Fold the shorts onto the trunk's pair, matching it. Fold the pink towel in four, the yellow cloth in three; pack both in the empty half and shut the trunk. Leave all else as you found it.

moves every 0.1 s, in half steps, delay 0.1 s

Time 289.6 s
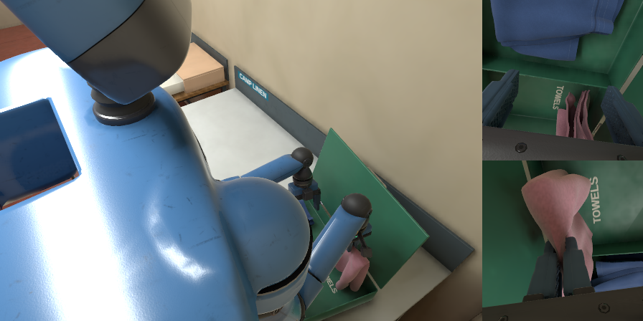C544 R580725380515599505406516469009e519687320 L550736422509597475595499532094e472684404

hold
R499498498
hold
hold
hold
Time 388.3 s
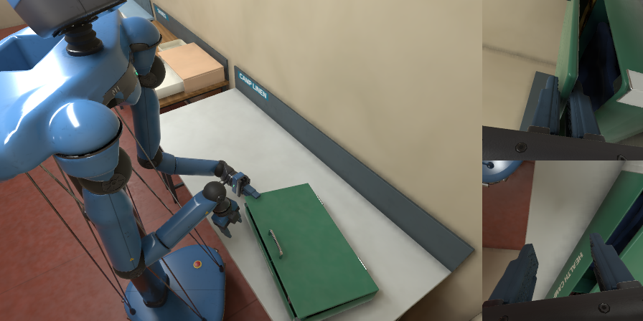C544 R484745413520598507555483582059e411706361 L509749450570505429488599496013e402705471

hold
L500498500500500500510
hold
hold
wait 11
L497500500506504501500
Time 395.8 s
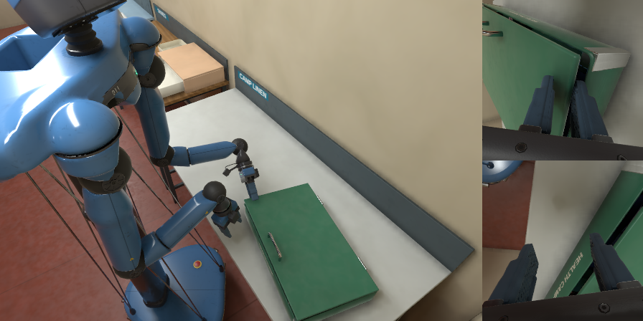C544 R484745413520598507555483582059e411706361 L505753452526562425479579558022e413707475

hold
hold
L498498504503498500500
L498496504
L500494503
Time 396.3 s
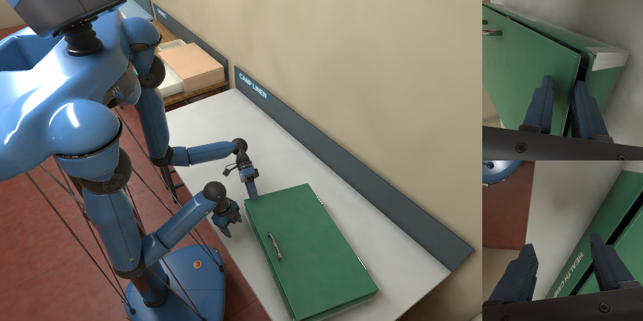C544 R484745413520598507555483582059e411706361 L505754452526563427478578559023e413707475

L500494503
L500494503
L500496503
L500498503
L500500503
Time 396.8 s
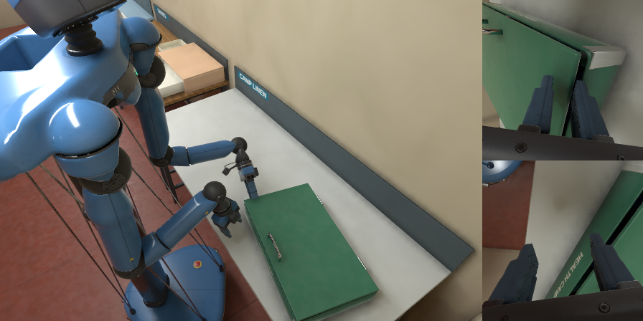C544 R484745413520598507555483582059e411706361 L505753453526563427478578559023e413707475

L497500502
L497500502
L498500504
L500502503
L498504501
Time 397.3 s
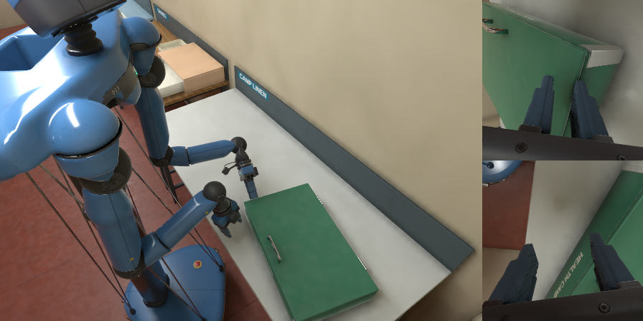C544 R484745413520598507555483582059e411706361 L505753454526563427478578559023e413707475

L498504504
L498504504
L498502504
L498502504
L498502504
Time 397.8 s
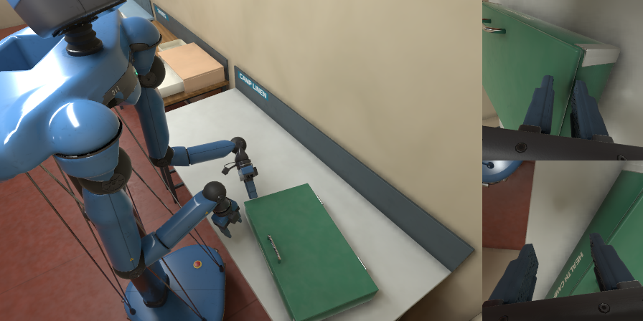C544 R484745413520598507555483582059e411706361 L504754455526563427478578559023e413707475

L498502504
hold
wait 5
L502498499
hold
hold
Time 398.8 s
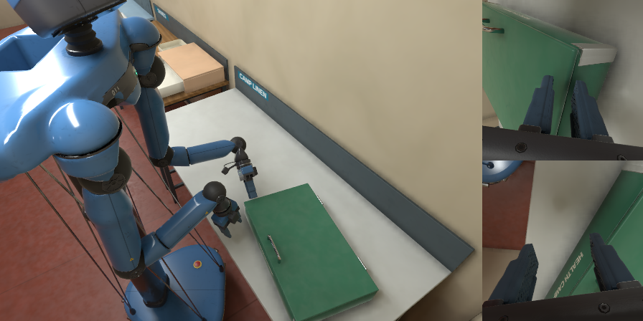C544 R484745413520598507555483582059e411706361 L504754456526563427478578559023e413707475

R500492500500500500534 L494490512500500500540
R497484500 L491482524500500500540
R497478500 L489476531500500500540
R496476498 L487470532500500500540
R497472500 L486462531500500500540
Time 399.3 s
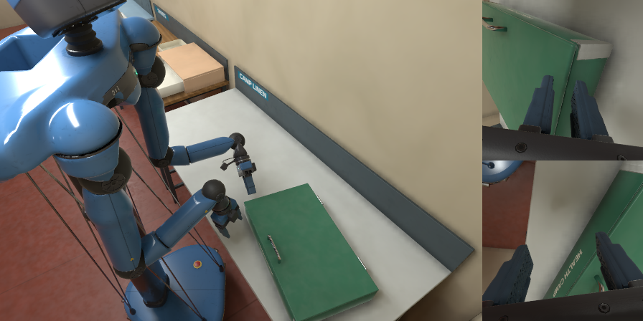C544 R484742413520598507555483582079e411706362 L502751460526563427478578559023e413707474

R497470500 L485456529500500500540
R496468498 L483450528500502500540
R496466498 L484446525500502500532
R496466498 L485442524
R496470498 L486442521
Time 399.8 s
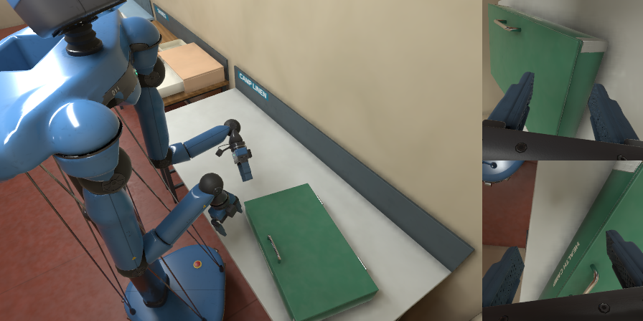C544 R483733412520598507555483582093e413706363 L498738468526563427478578559063e413707473

R497474500 L489446516
R497474500 L492452513
R499478498 L494456509
R499482498 L496462505
L498478501
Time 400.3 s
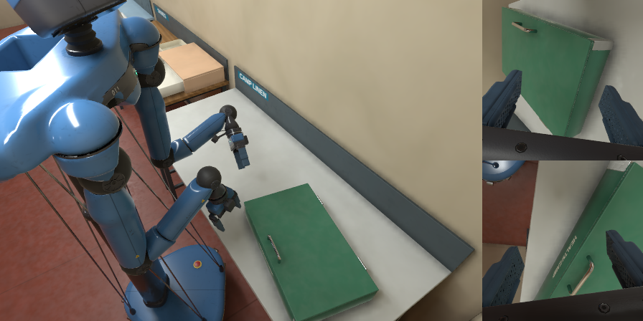C544 R482726412520598507555483582093e415707364 L495724473526563427479578559094e415707473

hold
L500500500
hold
R500498500
hold
hold
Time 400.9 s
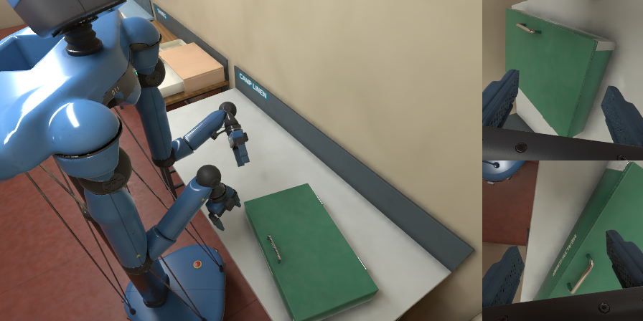C544 R482725412520598507555483582093e416707365 L495721473526563427479578559094e416707474

hold
hold
hold
hold
hold
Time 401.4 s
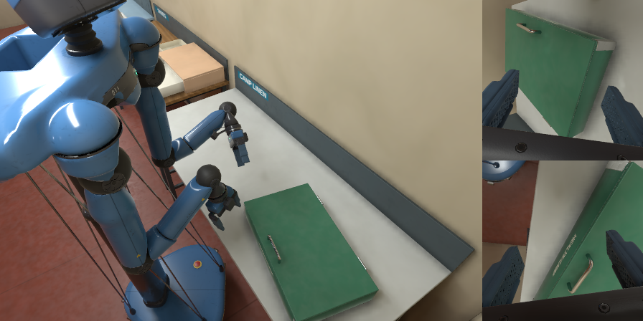C544 R482725412520598507555483582093e416707365 L495721473526563427479578559094e416707474

hold
hold
hold
hold
hold
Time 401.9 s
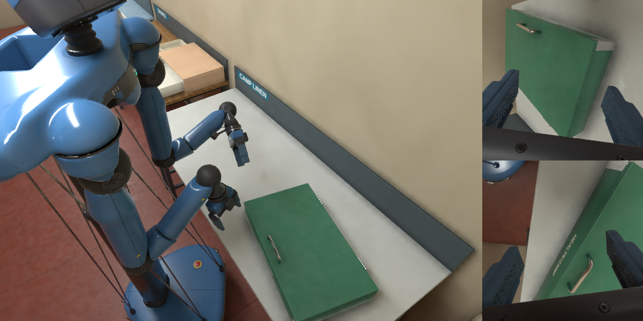C544 R482725412520598507555483582093e416707365 L495721473526563427479578559094e416707474

done
